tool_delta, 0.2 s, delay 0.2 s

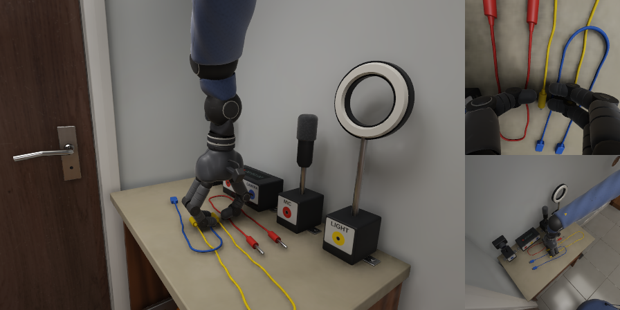R -31 298 584, -5 100 8, -87 0 -49, 19, tips 0 -21 158, 15 20 160, -15 20 160. Base. Camera 304, 0 23 97, 100 -2 0

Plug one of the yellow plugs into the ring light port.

R501500502500500500495t500505500i500495500m500496500 B500500500
